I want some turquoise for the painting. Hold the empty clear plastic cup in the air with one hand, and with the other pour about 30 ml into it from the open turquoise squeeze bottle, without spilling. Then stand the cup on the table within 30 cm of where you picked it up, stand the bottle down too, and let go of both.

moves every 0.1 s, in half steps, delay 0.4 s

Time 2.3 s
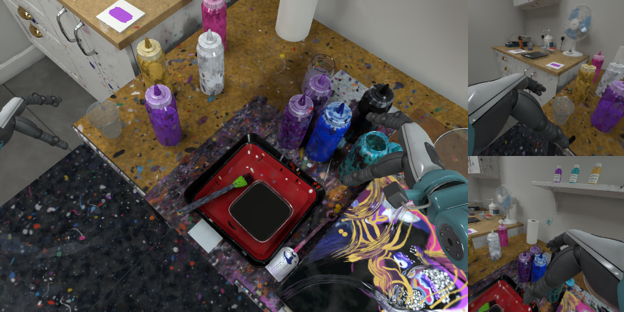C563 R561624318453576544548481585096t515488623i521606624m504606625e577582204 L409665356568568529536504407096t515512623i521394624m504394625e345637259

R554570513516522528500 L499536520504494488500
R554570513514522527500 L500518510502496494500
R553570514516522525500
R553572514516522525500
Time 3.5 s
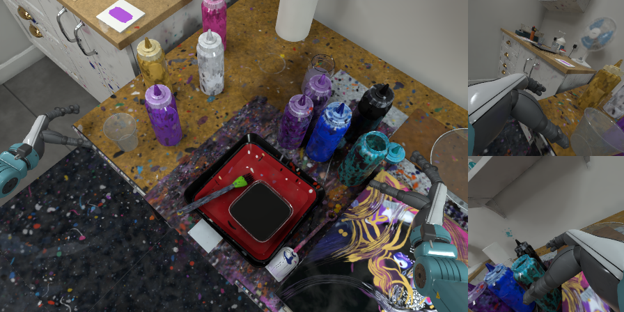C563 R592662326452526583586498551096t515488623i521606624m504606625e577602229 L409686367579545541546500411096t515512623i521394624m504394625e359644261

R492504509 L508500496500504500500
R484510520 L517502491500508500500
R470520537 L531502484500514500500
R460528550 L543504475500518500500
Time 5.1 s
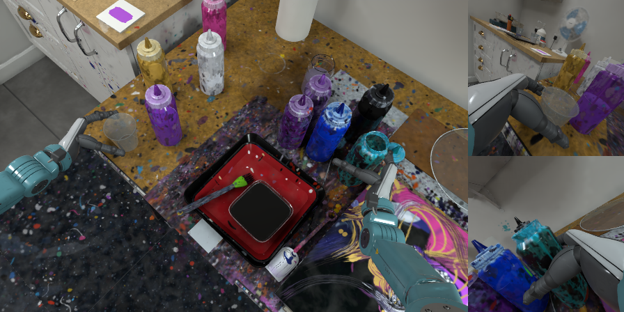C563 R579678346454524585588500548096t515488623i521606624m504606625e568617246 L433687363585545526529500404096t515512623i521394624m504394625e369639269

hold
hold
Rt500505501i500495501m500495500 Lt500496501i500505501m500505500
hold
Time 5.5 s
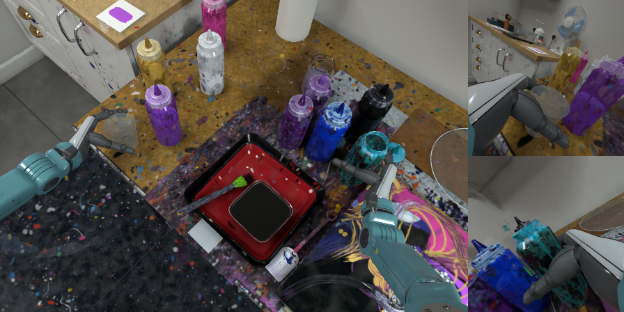C563 R579678346454524585588500548096t515488623i521606624m504606625e568617246 L437687365585545526529500404096t515512623i521394624m504394625e374639270

Rt500504501i500495501m500495500 Li500505501m500505500
Rt500506500i500494500m500495500 Lt500494500i500506500m500505500
Rt500506500m500495500 Lt500494500m500505500
Ri500496500m500495500 Lt500494500i500504500m500505500
Rt500505500i500496500m500495500 Lt500494500i500504500m500505500
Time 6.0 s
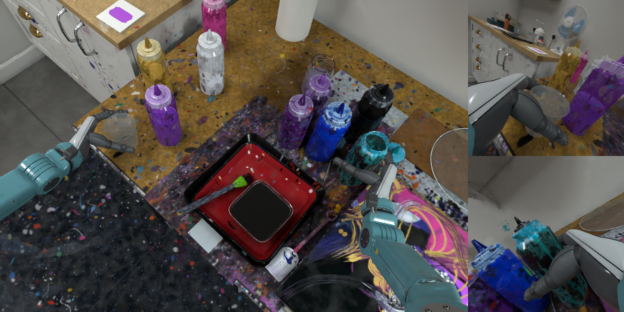C563 R579677346454524585588500548094t515492624i521601625m504602625e568617246 L438687365585545526529500404095t515509624i521399625m504398625e374639270

Rt500506500i500495500m500495500 Lt500494500i500505500m500505500
Rt500506500m500495500 Lt500494500m500505500
Rt500506500i500495500m500495500 Lt500494500i500505500m500505500
Rt500505500i500495500m500495500 Lt500494500i500505500m500505500
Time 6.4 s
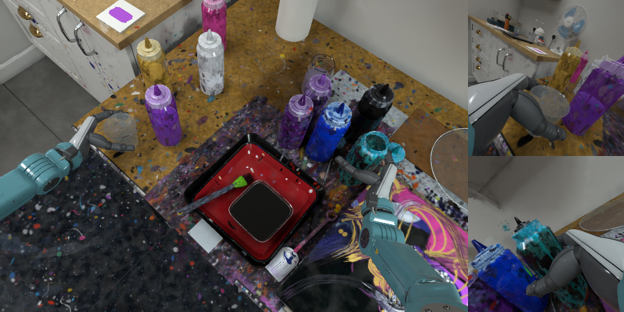C563 R579677346454524585588500548083t515498624i521595625m504596625e568617246 L437687365585545526529500404083t516502624i521405625m504404625e374639270

Rt500505500i500495500m500495500 Lt500495500i500505500m500505500
Rt500505500i500495500m500495500 Lt500495500i500505500m500505500
Rt500505500i500495500m500495500 Lt500495500i500505500m500505500
Rt500505500i500495500m500495500 Lt499500500i500499500m500505500
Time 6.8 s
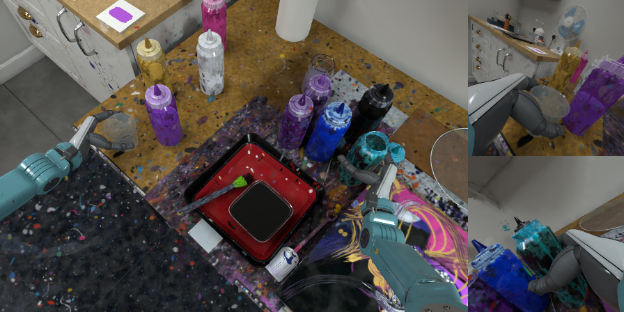C563 R579677346454524585588500548068t515506624i521588625m504590625e568617246 L437687365585545526529500404068t516494624i521412625m504410625e374639270

Rt500504500i500495500m500495500 Lt500499500i500501500m499500500
Rt500504500i500495500m500495500 Lt500494500i500503500m500501500
Rt500499500i501500500m500495500 Lt500493500
Ri500501500m500495500 Lt500493500
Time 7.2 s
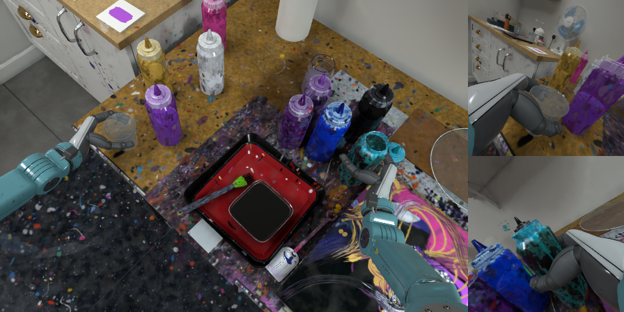C563 R579677346454524585588500548057t515512624i521582625m504584625e568617246 L437687365585545526529500404061t515492624i521415625m504415625e374639270

Rt500501500i500499500m499500500 Li500504500m500502500
Rt501518498i499488499m500496499
Rt502535492i499478496m500490497
Rt504544486i499471493m501485496
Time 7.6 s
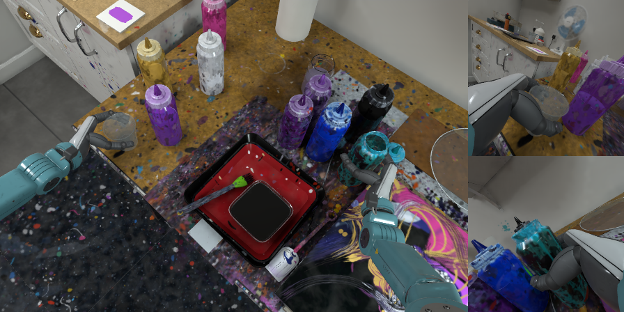C563 R579677346454524585588500548053t515512624i521581625m504579625e568617246 L437687365585545526529500404060t515491624i521416625m504415625e374639270

Rt503540487m500485496
R500494500t504540487i500472493m500483495 L502496501
R500484500 L502486501
R502466501t504540487e512472492 L501470498
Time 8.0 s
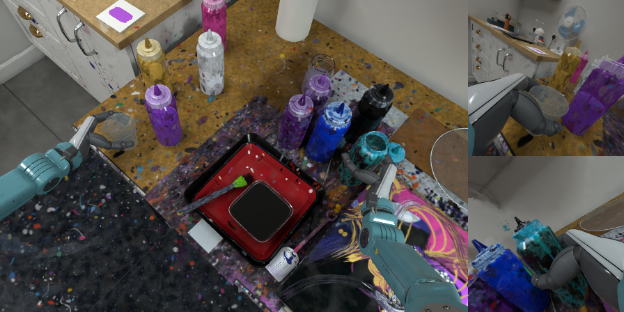C563 R579677346454524585588500548045t515518623i521577624m504578625e568617246 L437687365585545526529500404059t515490624i521416625m504415625e374639270

R502444501 L502452494
R500424500 L508438483e469514481
R500412497 L518430468
R493410492501496498500 L528428453498498499500
R483416486503494497500 L533432439
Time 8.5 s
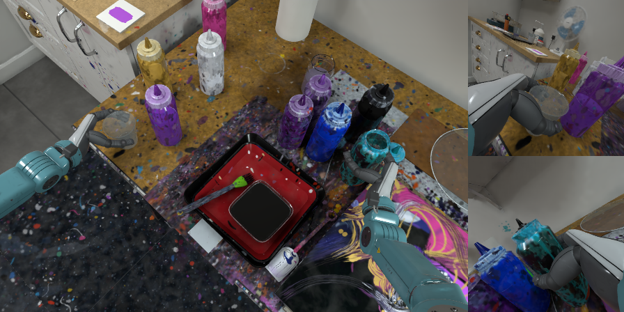C563 R579675346454524585588500548044t514518623i522576624m504578625e570615245 L438684365585545526529500404059t515490624i521416625m504415625e372639269

R469424475506488492500 L542434431500498500500
R452436461508482486500 L548436431
R438446450509478482500 L556436437501498498500e521520483
R428450450511476480500t507540487 L565438447
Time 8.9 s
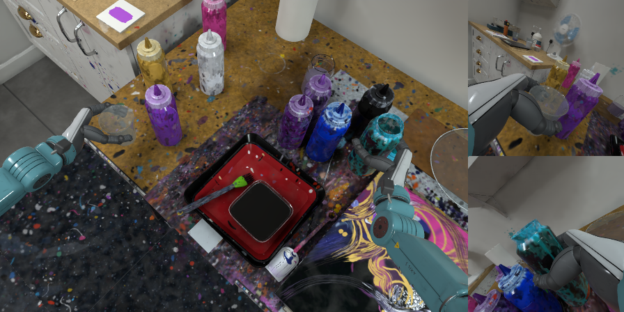C563 R578656345453524585587499549044t514518623i522576624m504578625e576603235 L442669357585546527530499405059t515490624i521416625m504415625e366647261

R422454463513472480500 L576442456
R418458483515470478500 L584444465
R416462509513470477500 L588444470500500500500
R411462531513470477500 L588442470e571482521
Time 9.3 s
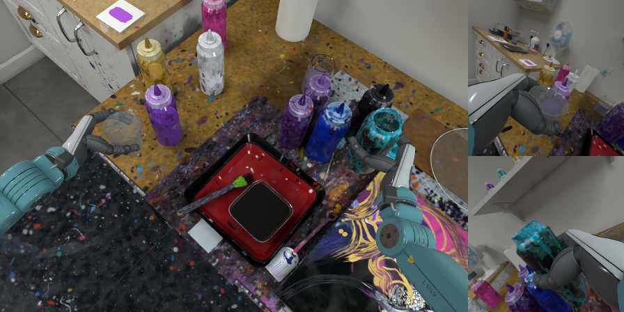C563 R567643337445524580580488559044t514518623i522576624m504578625e578596225 L452655344584546529532500405059t515490624i521416625m504415625e371651257

R408464544513470477500t504542486i498472493 L588444470e558464536
R409464550515472478500 L588444473e547448550
R409464550515472478500 L588444473e545434556
R413462548514472476500 L587442472e547424553
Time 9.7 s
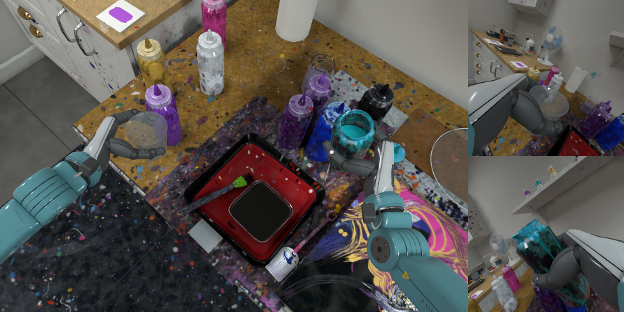C563 R552635334435526572566472570044t515518623i522576624m504577625e578595224 L468645337584545529532500405059t515490624i521416625m504415625e382651258

R423462541517476475500 L581446473e548422546
R439464531519482477500 L572454473500500500500e548426536
R458466520522488476500 L557464479e540438524
R477466507526494474500 L538474487e530456514
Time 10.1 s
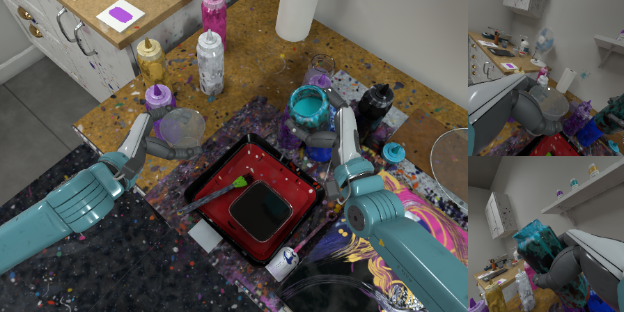C563 R530628345425531558541454578044t515518623i520576624m504577625e576600237 L489631331584545529533500405059t515490624i521416625m504415625e395637270

R487468497527498476500 L522486492e517476508
R492468491527500478500 L508494496
R493470489523500480500
R492472488519500482500
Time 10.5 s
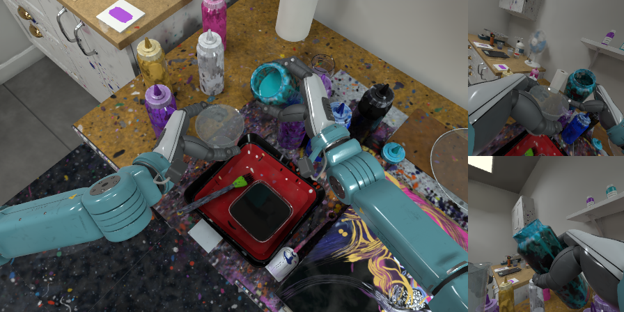C563 R519621350423536553524439576044t515518623i520576624m504577625e573601243 L502623326584545529533500406059t515490624i521416625m504415625e402626275

R490478490516500487500
R493484492512500492500
R497492495507500495500 Lt502495500
R500496497503500497500
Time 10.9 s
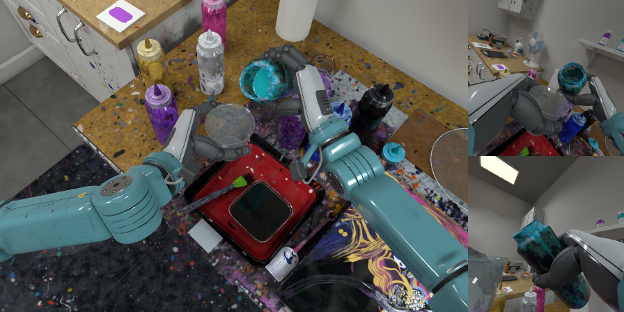C563 R517615350429537560513423563044t515518623i520576624m504577625e574601243 L505621325584545529533500406059t515490624i521416625m504415625e405623276

hold
hold
hold
hold
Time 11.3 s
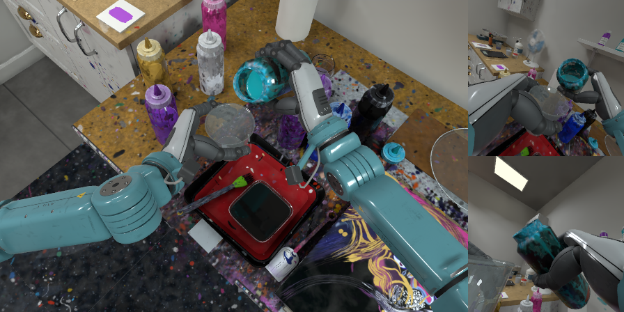C563 R516612348432537563507417556044t515518623i520576624m504577625e574600242 L505621325584545529533500405059t516490624i521416625m504416625e404623276

Lt499495500
hold
hold
hold
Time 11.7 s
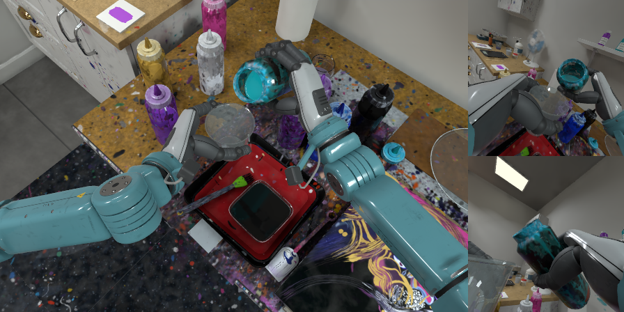C563 R516612348432537563507417556044t515518623i520576624m504577625e574600242 L505621325584545529533500405059t516490624i521416625m504416625e404623276

hold
hold
hold
hold
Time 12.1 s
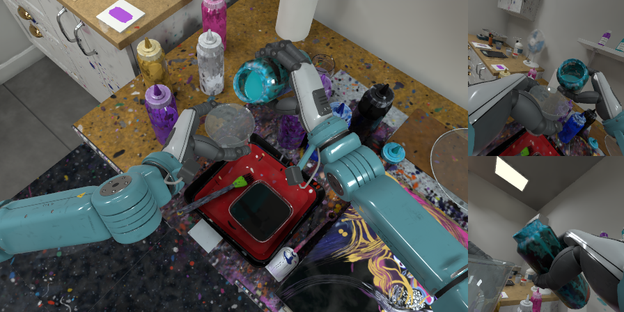C563 R516612348432537563507418556044t515518623i520576624m504577625e574600242 L505621325584545529533500405059t515490624i521416625m504416625e404623276

hold
hold
hold
hold
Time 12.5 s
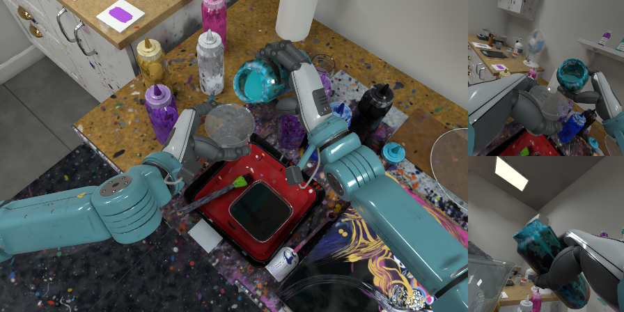C563 R516612348432537563507418556044t515518623i520576624m504577625e574600242 L505621325584545529533500405059t515490624i521416625m504416625e404623276

hold
hold
hold
hold
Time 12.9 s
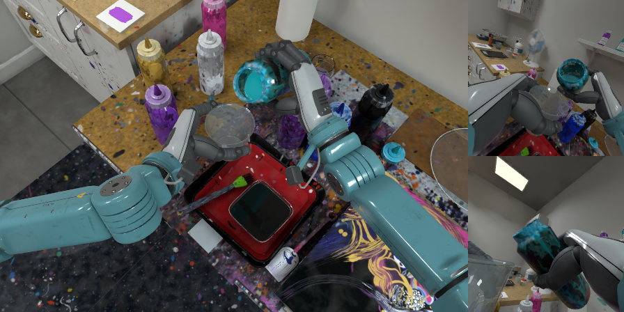C563 R516612348432537563507418556044t515518623i520576624m504577625e574600242 L505621325584545529533500405059t515490624i521416625m504416625e404623276

hold
hold
hold
hold
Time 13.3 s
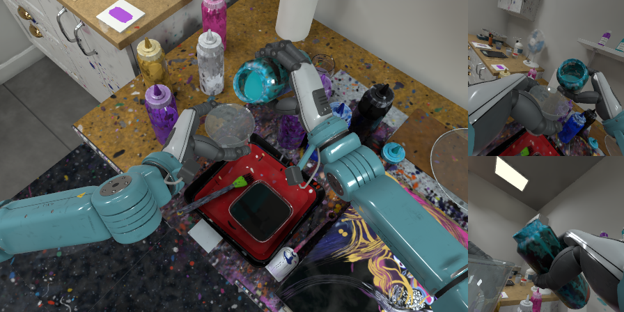C563 R516612348432537563507418556044t515518623i520576624m504577625e574600242 L505621325584545529533500405059t515490624i521416625m504416625e404623276

hold
hold
hold
hold
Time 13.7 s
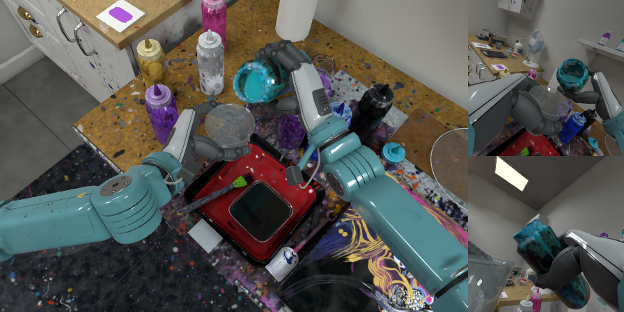C563 R516612348432537563507418556044t515518623i520576624m504577625e574600242 L505621325584545529533500405059t515490624i521416625m504416625e404623276

hold
hold
hold
hold
